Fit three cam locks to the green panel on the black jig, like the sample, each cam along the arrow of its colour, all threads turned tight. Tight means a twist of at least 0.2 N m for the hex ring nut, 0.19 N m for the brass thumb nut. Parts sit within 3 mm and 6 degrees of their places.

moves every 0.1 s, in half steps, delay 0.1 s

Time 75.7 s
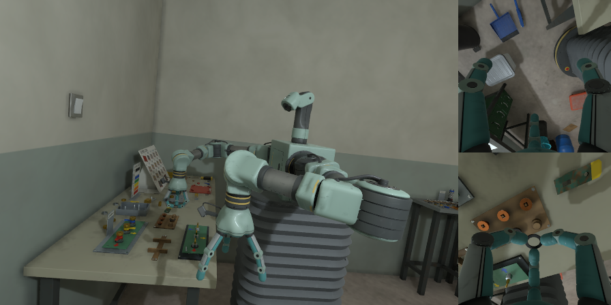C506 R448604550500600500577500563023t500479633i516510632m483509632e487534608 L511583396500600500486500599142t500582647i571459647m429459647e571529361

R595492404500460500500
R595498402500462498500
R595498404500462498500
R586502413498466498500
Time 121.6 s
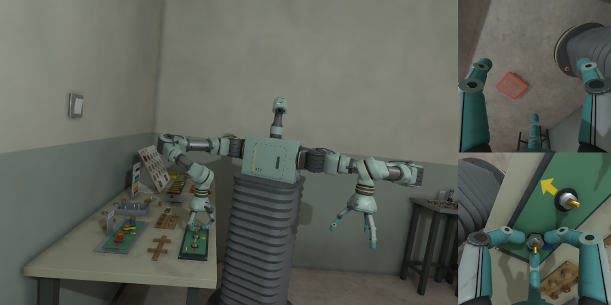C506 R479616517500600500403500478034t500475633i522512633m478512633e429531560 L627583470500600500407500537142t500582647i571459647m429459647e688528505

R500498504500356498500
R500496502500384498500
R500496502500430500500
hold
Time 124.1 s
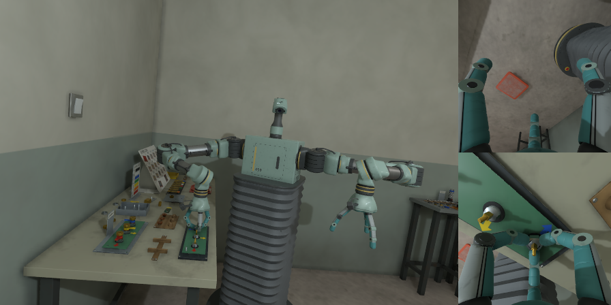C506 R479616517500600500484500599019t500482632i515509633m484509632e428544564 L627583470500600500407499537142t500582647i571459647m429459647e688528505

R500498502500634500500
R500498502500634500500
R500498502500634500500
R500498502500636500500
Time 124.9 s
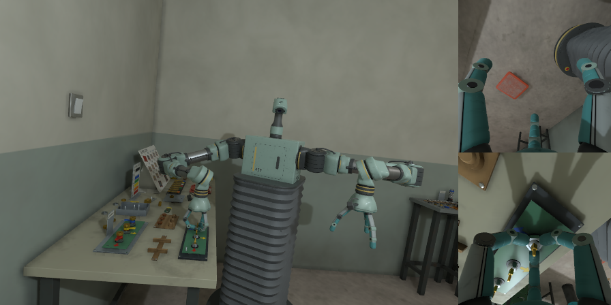C506 R479616517500600500600500507019t500482632i515509633m484509632e430558568 L627583470500600500407499537142t500582647i571459647m429459647e688528505

R500498502500634500500
R500498502500634500500
R500500502500628500500
R500500502500588500500
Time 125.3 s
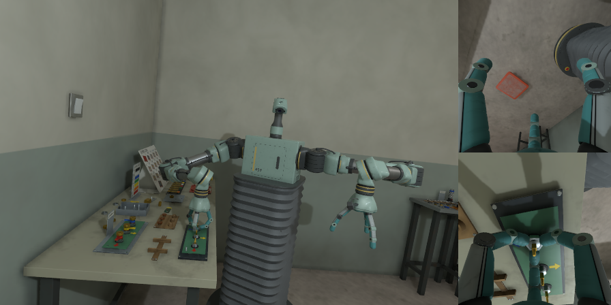C506 R479616517500600500573500431019t500482632i515509633m484509632e433565569 L627583470500600500407499537142t500582647i571459647m429459647e688528505

R500498502500544500500
hold
hold
hold
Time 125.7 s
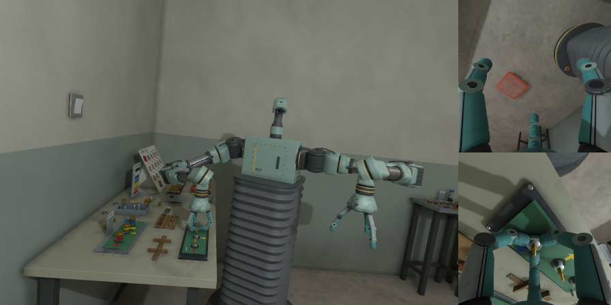C506 R479616517500600500541500409019t500482632i515509633m484509632e434569570 L627583470500600500407499537142t500582647i571459647m429459647e688528505

Rt500509494i486491490m515493490
Rt500501500i499500500m501500500
Rt500498500i501501500m499501500
Rt500497500i502501500m498501500
Rt500496500i503502500m497502500
Rt500494500i506503500m495503500
Rt500496500m496503500
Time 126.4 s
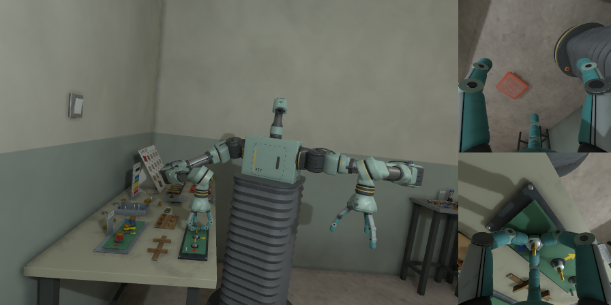C506 R479616517500600500541500409025t500479632i517510633m482510633e434569570 L627583470500600500407499537142t500582647i571459647m429459647e688528505

hold
hold
hold
R498498502500474500500
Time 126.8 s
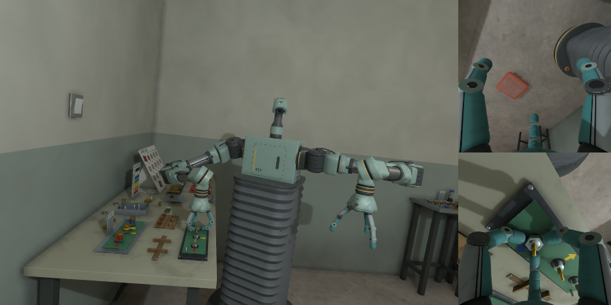C506 R479616517500600500541500409034t500475632i522513633m478513633e434569570 L627583470500600500407499537142t500582647i571459647m429459647e688528505

R498496502500428500500
R498496502500386500500
R500496502500364500500
R500496504500360498500
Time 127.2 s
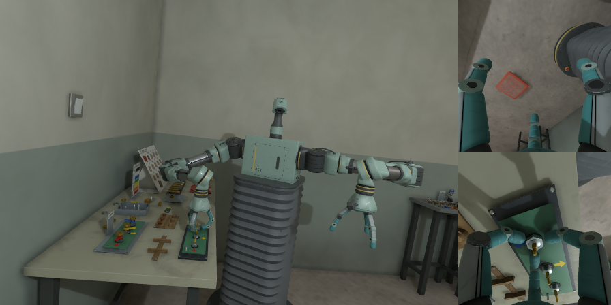C506 R479616517500600500577500436035t500475632i522513633m478513633e433565569 L627583470500600500407500537142t500582647i571459647m429459647e688528505

R500496504500358498500
R500498502500358498500
R500498502500358500500
R500498502500358500500
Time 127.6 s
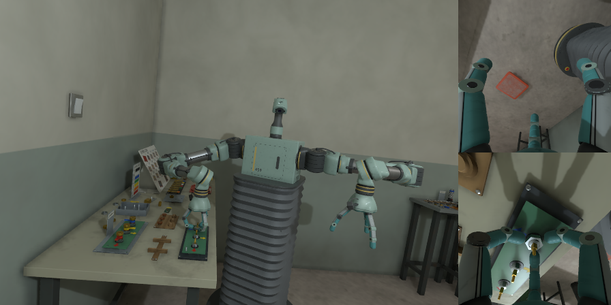C506 R479616517500600500598500518035t500475632i522513633m478513633e430557568 L627583470500600500407500537142t500582647i571459647m429459647e688528505

R500498502500358500500
R500498502500358498500
R500498502500358498500
R500496502500358498500
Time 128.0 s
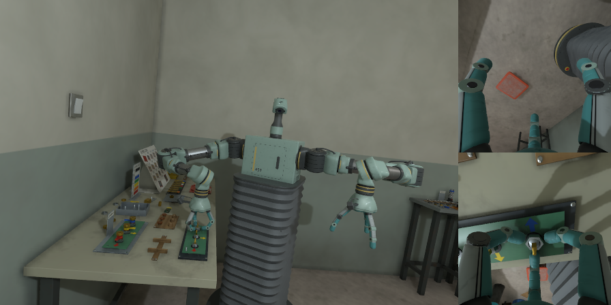C506 R479616517500600501549500587035t500475632i522513633m478513633e429549565 L627583470500600500407500537142t500582647i571459647m429459647e688528505

R500498504500358500500
R500498502500358500500
R500498502500358500500
R500498502500360498500
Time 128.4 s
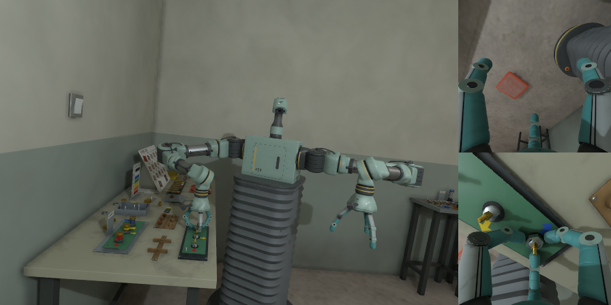C506 R479616517500600501465499594035t500475632i522513633m478513633e428542563 L627583470500600500407500537142t500582647i571459647m429459647e688528505

R498498504500360498500
R498498504500358498500
R498496502498358500500
R500496502500358500500
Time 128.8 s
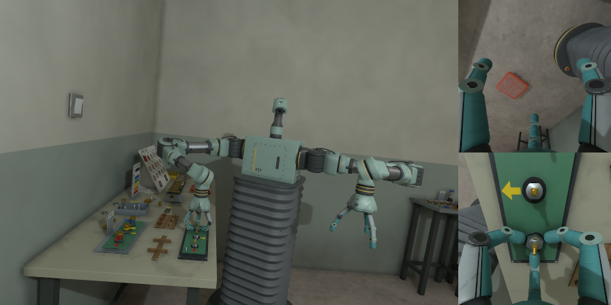C506 R479616517500600500406500534035t500475632i522513633m478513633e428535561 L627583470500600500407500537142t500582647i571459647m429459647e688528505

R500498502500358500500
R500498502500358500500e510458481
R500498502500358498500
R500498502500384498500
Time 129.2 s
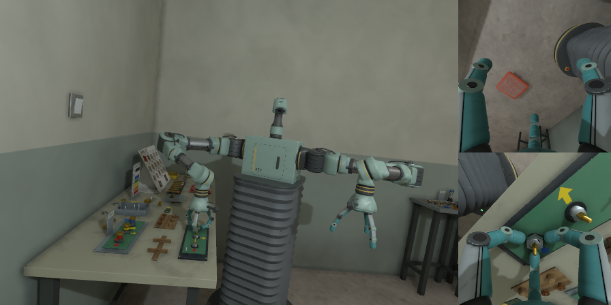C506 R479616517500600500413500450035t500475632i522513633m478513633e429529558 L627583470500600500407500537142t500582647i571459647m429459647e688528505

R500498502500430500500
hold
hold
hold
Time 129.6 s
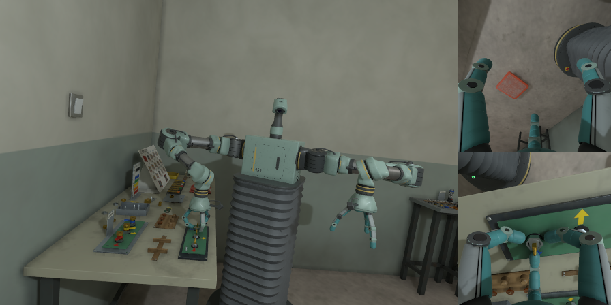C506 R479616517500600500441500419035t500475632i522513633m478513633e431524557 L627583470500600500407499537142t500582647i571459647m429459647e688529505

Rt500505501i496498500m504498500
Rt500506501i495497500m504497500
Rt500505500i495497499m504497500
Rt500504500i495497500m505497500
Rt500503500i495497500m505498500
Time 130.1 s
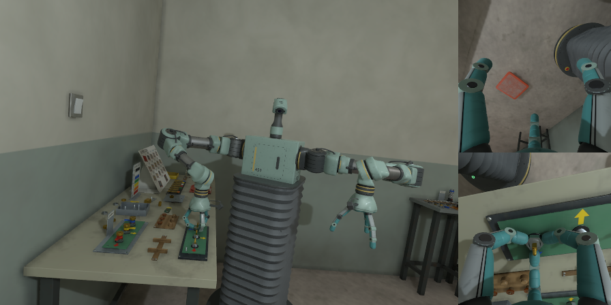C506 R479616517500600500441500419024t500480633i517510633m482510633e431524557 L627583470500600500407499537142t500582647i571459647m429459647e688529505

Rt500498500i499500500m505498500
Rt500506495i490494492m510495493
Rt500514490i481489483m519489484
Rt500517488i478487480m522488480
Rm521488481
R500498504500508500500i478487480
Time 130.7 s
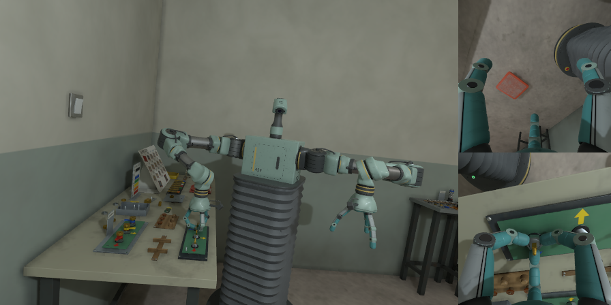C506 R479616517500600500441500419019t500482632i515509632m485509632e431524557 L627583470500600500407499537142t500582647i571459647m429459647e688529505

R500498504500548500500i477487480m522487480
R500498504500594500500i477486479m522487479
R500498504500628500500t500517488i476486478m524486478
R500500504500640500500t500518487i476485477m524486477
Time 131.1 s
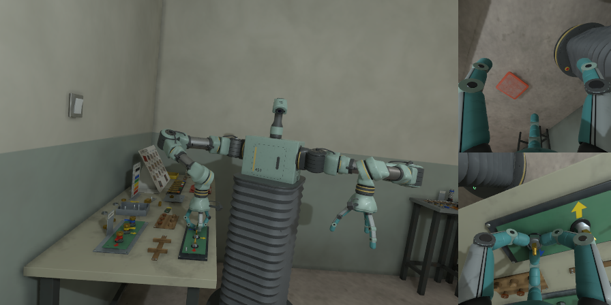C506 R479616517500600500423500436019t500482632i515509632m485509632e430526557 L627583470500600500407499537142t500582647i571459647m429459647e688529505

R500500504500642500500
R500500504498644500500
R500500504500642502500
R500500504500642502500
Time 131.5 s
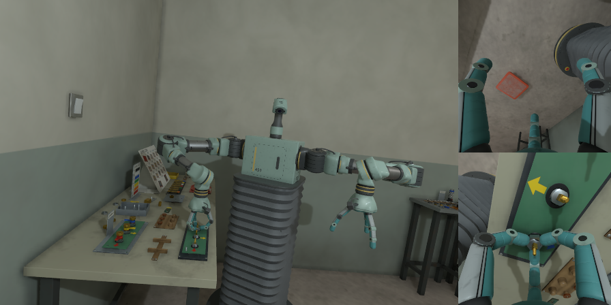C506 R479616517500600500401500516019t500482632i515509632m485509632e428533560 L627583470500600500407499537142t500582647i571459647m429459647e688529505

R500500504500642500500
R500500504500642500500
R500500504500642500500e501536510
R500500504500642500500
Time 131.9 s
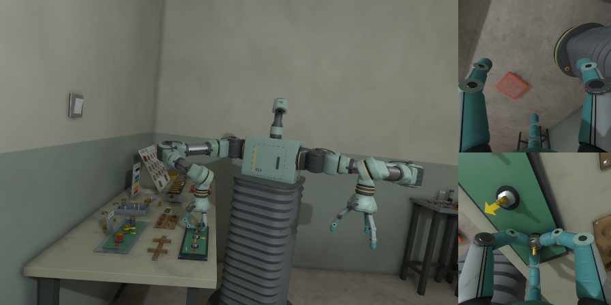C506 R479616517500600500449500586019t500482632i515509632m485509632e428541563 L627583470500600500407499537142t500582647i571459647m429459647e688529505

R500500504500642502500
R500500504500642500500
R500500504500642500500
R500500504500642500500
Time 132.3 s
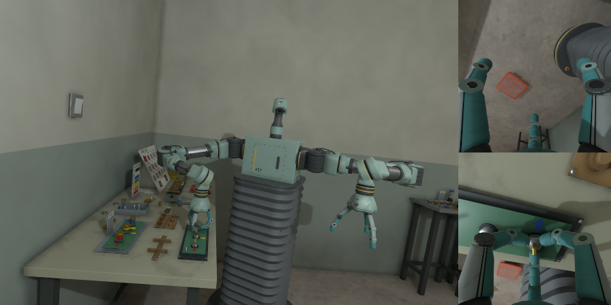C506 R479616517500600500533500594019t500482632i515509632m485509632e428547565 L627583470500600500407499537142t500582647i571459647m429459647e688528505

R500500504500642500500
R500500502500642500500
R500500504500642500500
R500500504500642500500
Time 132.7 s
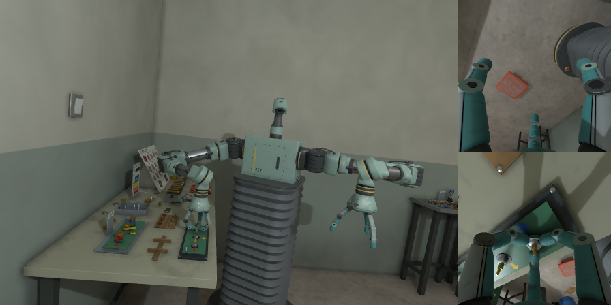C506 R479616517500600500593500536019t500482632i515509632m485509632e429555567 L627583470500600500407499537142t500582647i571459647m429459647e688529505

R500500504500642500500
R500500504500642500500
R500500504500642500500
R500500504500634500500
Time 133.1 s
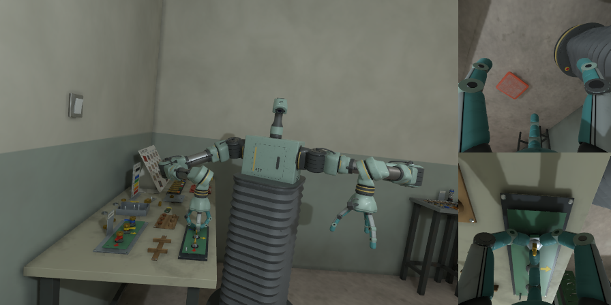C506 R479616517500600500582500442019t500482632i515509632m485509632e432565569 L627583470500600500407499537142t500582647i571459647m429459647e688529505

R500500504500594500500
R500500502500548500500
Rt500517488m524485476
hold
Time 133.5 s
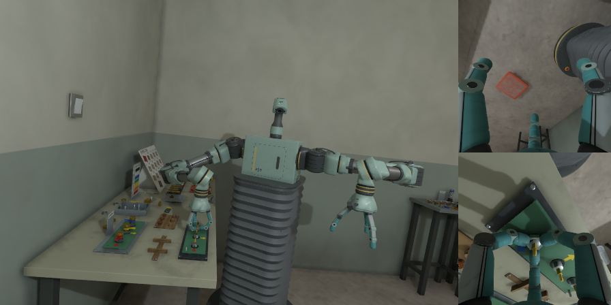C506 R479616517500600500542500409019t500482632i515509632m485509632e434568570 L627583470500600500407499537142t500582647i571459647m429459647e688529505

hold
Rt500509494i486491490m514491489
Rt500501500i499500500m501500500
Rt500498500i501501500m499501500
Rt500497500i502502500m498502500
Rt500496500i503502500m497502500
Rt500494500i505503500m495503500
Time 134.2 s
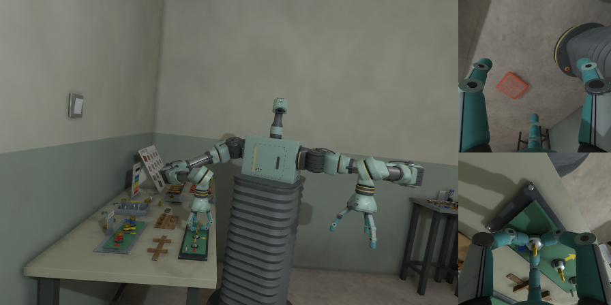C506 R479616517500600500541500409024t500480632i517510632m483510632e434569570 L627583470500600500407500537142t500582647i571459647m429459647e688529505

Rt500496500
Rt500498501
hold
hold
R500496502500474500500
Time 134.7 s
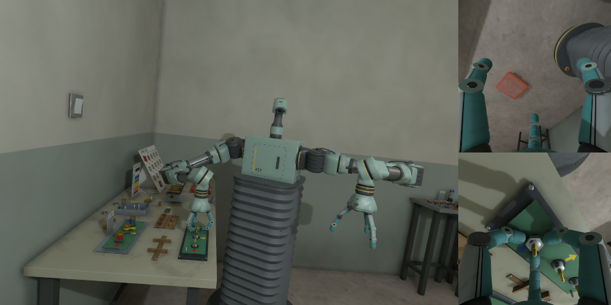C506 R479616517500600500541500409034t500475633i521513632m478513633e434569570 L627583470500600500407499537142t500582647i571459647m429459647e688529505

R500494502500428500500
R498494504500384498500
R498496502500364498500
R500498502500358498500
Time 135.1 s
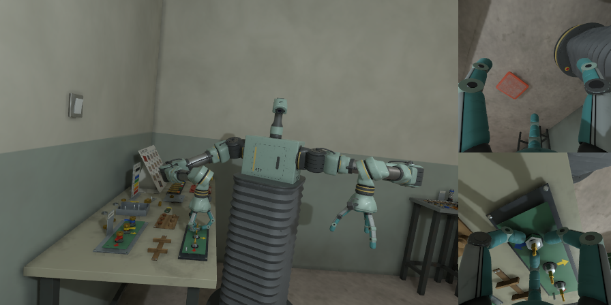C506 R479616517500600500570500429034t500475633i522513632m478513633e433565569 L627583470500600500407499537142t500582647i571459647m429459647e688529505

R500498502500358500500
R500498502500358500500
R500496502500358500500
R500498502500358498500
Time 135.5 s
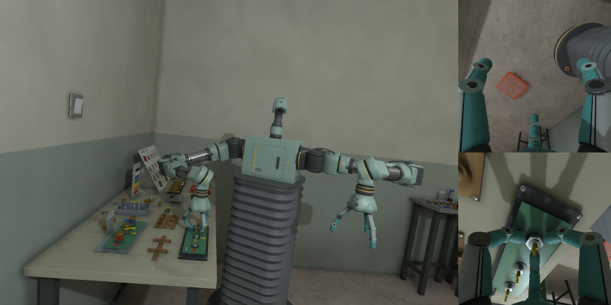C506 R479616517500600500598500519034t500475633i522513632m478513633e430555567 L627583470500600500407500537142t500582647i571459647m429459647e688529505

R498498504500358498500
R498498504500360498500
R498498502498360500500
R500498502498358500500
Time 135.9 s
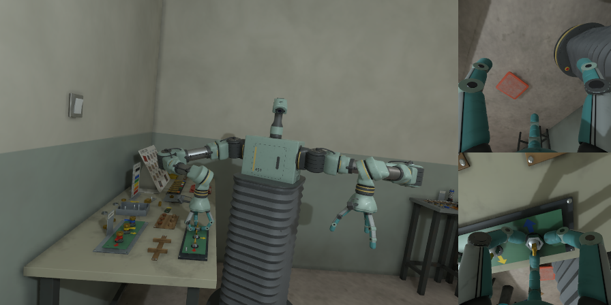C506 R479616517500600501558499581034t500475633i522513632m478513633e429549566 L627583470500600500407500537142t500582647i571459647m429459647e688529505

R500498502500358500500
R500496502500358500500
R500496502500358500500
R500498502500358500500
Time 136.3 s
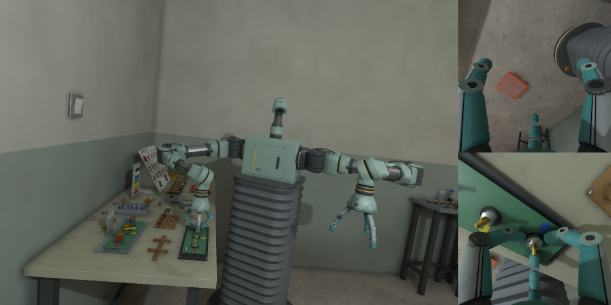C506 R479616517500600500475500597034t500475633i522513632m478513633e428542564 L627583470500600500407500537142t500582647i571459647m429459647e688529505

R500498502500358500500
R500498502500358500500
R500498504500358498500
R500498504500358500500
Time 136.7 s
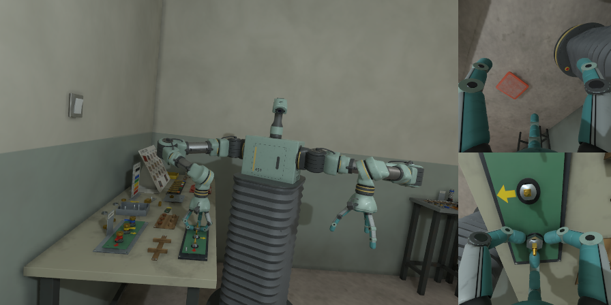C506 R479616517500600500410500543034t500475633i522513632m478513633e428535561 L627583470500600500407500537142t500582647i571459647m429459647e688529505

R500498502500358500500e508456481 Le499502494
R500498502500358500500
R500498502500358500500
R500498502500384500500
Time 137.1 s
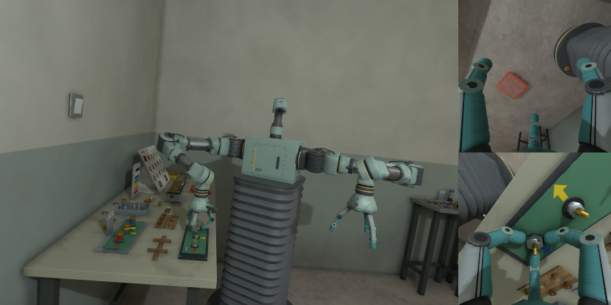C506 R479616517500600500409500458034t500475633i522513632m478513633e430528558 L627583470500600500407500537142t500582647i571459647m429459647e688529505

R500496502500430500500
hold
hold
hold
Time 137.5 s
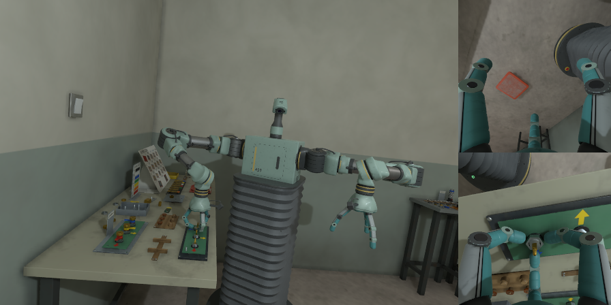C506 R479616517500600500442500418034t500475633i522513632m478513633e431524557 L627583470500600500407499537142t500582647i571459647m429459647e688529505

R500500502t500506500i497498500m504498500
Ri496497500m504497500
Rt500506500m504497500
R498500502500508500500t500504500i496497500m504497500
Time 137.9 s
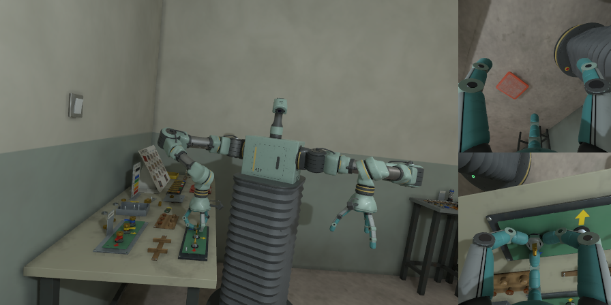C506 R479616517500600500442500419026t500480633i519511632m481511633e431524556 L627583470500600500407499537142t500582647i571459647m429459647e688529505

R498500502500548500500t500498500i496498500m505498500
R498500502500594500500i496498500m501500500
R500500502500628500500t500504497i495498497m505497496
R500500504500638500500t500513492i485492488m515491488
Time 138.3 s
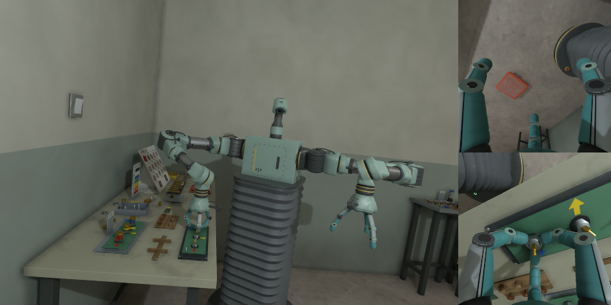C506 R479616517500600500418500443023t500479633i516509633m484510633e430526557 L627583470500600500407499537142t500582647i571459647m429459647e688529505

R500498504500640500500t500519487i477488479m523486479
R500498504500640500500t500520486i476486477m525485477
R500496504500640500500
R500496504500640500500i478485478m526487477
